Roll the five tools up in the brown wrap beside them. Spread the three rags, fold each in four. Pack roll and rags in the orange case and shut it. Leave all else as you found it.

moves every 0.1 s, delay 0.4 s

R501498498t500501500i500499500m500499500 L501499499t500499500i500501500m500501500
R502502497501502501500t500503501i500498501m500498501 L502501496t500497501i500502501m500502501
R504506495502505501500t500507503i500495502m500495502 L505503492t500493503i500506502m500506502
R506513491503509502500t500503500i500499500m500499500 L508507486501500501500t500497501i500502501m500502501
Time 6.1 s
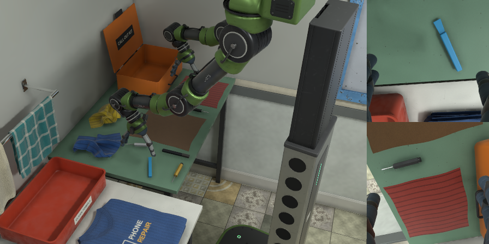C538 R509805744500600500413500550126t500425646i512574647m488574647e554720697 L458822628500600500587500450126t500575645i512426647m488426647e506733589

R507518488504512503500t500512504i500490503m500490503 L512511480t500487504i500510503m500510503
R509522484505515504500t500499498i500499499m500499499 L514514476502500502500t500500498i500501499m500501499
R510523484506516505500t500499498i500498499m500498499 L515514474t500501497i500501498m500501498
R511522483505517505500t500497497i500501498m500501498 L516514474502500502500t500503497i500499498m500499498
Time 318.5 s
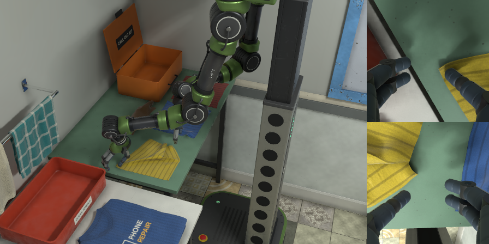C538 R498835664495598517515484598045t500468645i512530646m488530646e577763714 L431842623469595498580527554045t500532645i512469647m488469647e516759613

R494510503 Lt500501501
R495509502
R497508502
R498507501500500500500
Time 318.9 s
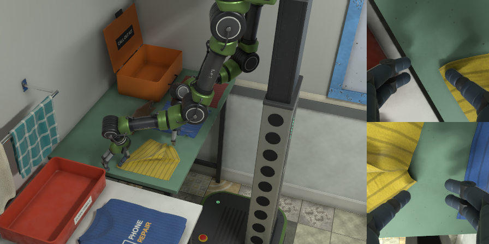C538 R496838665496599516515485598045t500468645i512530646m488530646e575763714 L431842623469595498580527554045t500532645i512469647m488469647e516759613

R500507501
R500506500
R500505500
R500503500
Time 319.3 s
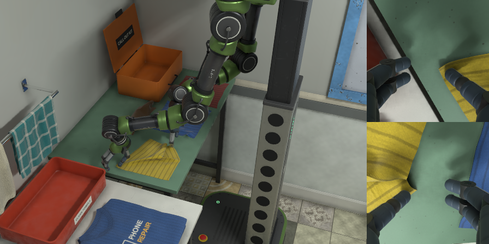C538 R494842666496599516515485598045t500468645i512530646m488530646e573763713 L431842623469595498580527554045t500532645i512469647m488469647e516759613

R501503501
hold
L501502499499500500500
hold
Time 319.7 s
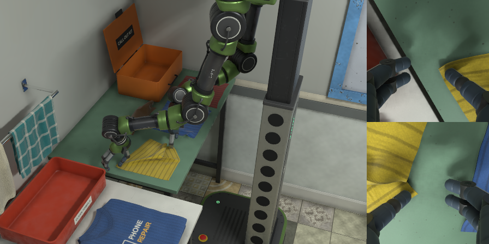C538 R494844665496599515515485598044t500469645i512530646m488530646e572762712 L431842623469595498580527554045t500531645i512469647m488469647e516759613

Rt500498501
hold
R503502502
R506503503 Lt500502501
R509503504t500498501
R513503505
R515503506
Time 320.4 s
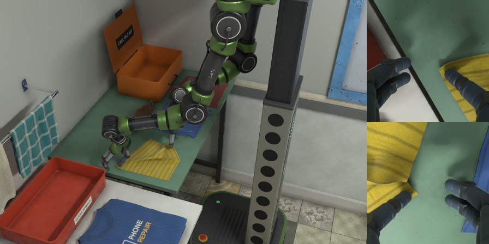C538 R494844665495599515515486598044t500469645i512530646m488530646e573762712 L431842623470595498580527553045t500531645i512469647m488469647e516759613

R516503506
R515503506
R516503505 Lt500502500
R516503504
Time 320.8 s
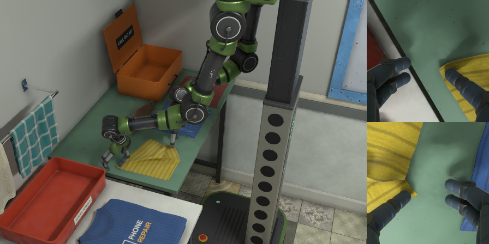C538 R495843666495599515515486598045t500468645i512530646m488530646e575763713 L431842623470595498580527553045t500532646i512469647m488469647e516759613

R516503503
R516503502
R516503501
R516503501
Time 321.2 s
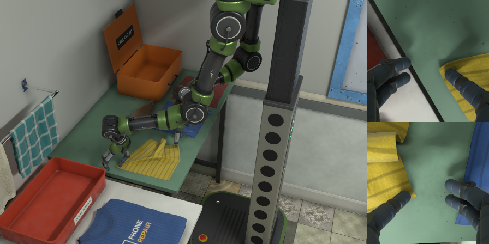C538 R500843668495599515515486598045t500468646i512530646m488530646e579763716 L431842623470595498580527553045t500532646i512469647m488469647e516759613

R516503501
R514503501
R512503500
hold
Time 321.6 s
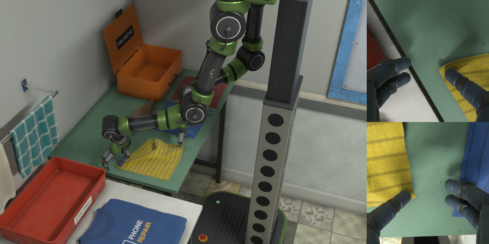C538 R504843668495599515515486598045t500469646i512530646m488530646e582763718 L431842623470595498580527553045t500532645i512469647m488469647e516759613

R505503501
hold
Rt500498501 Lt500502501
hold
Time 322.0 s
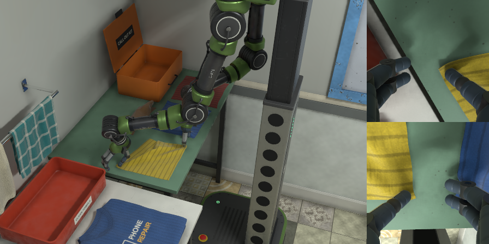C538 R508843668495599515515486598045t500469646i512530646m488530646e585763719 L431842623469595498580527553045t500532645i512469647m488469647e516759613

hold
R503500501
R502497501
R501493501t500498500
R498488501
R494485502t500501499
R489484503500501500500
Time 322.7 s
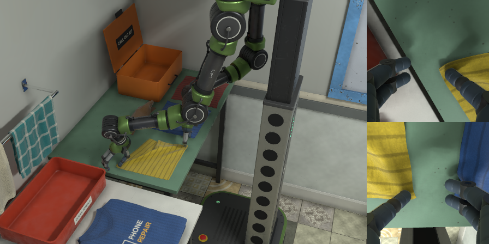C538 R509843668495599515515486598045t500468646i512530646m488530646e586763720 L431842623469595498580527553045t500532646i512469647m488469647e516759613

R482486504500502500500
R476486505500503500500
R470488507500503500500
R467489508500504500500
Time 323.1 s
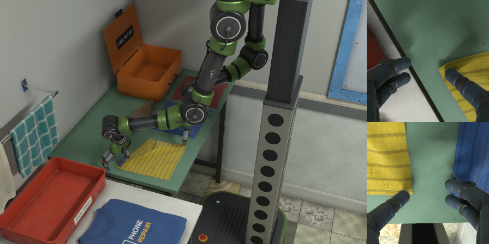C538 R509840668496599516515485598047t500467646i512530646m488530646e586763720 L431842623470595498580527553045t500532646i512469647m488469647e516759613

R465491509500504500500
R466493509500503500500
R467496509500503500500
R468500509
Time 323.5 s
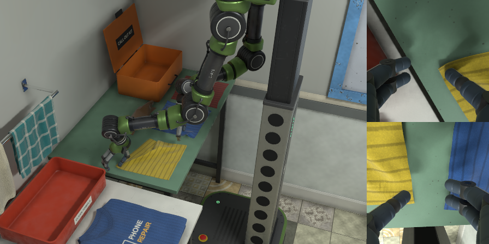C538 R501835670496599516518485597045t500468645i512530646m488530646e582763717 L431842623469595498580527553045t500532646i512469647m488469647e516759613

R468502509500503501500
R469504509
R469505509500502501500
R470505509500502500500
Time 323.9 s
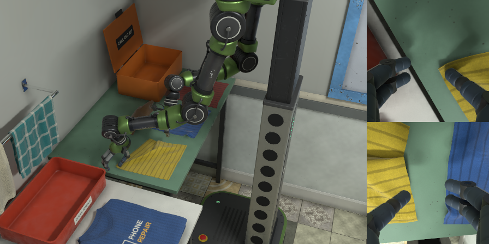C538 R487833674497599515523486596045t500468645i512530646m488530646e571762713 L431842623470595498580527553045t500532646i512469647m488469647e516759613

R475504508500502500500
R481503506
R490501504
hold
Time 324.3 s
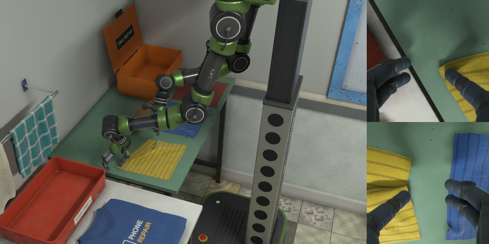C538 R477834677497599515525486596045t500468645i512530646m488530646e564761711 L431842623470595498580527553045t500532646i512469647m488469647e516759613

hold
R501500500
hold
Lt500501500
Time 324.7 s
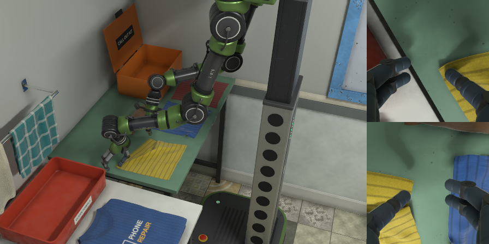C538 R469835679498599515526486595045t500468645i512530646m488530646e557760710 L431842623470595498580527553045t500532646i512469647m488469647e516759613

R500502500500501500500
R501505499500502500500
R502509499500503500500
R502512499500503500500
R502512499500503500500
R502512499500503500500
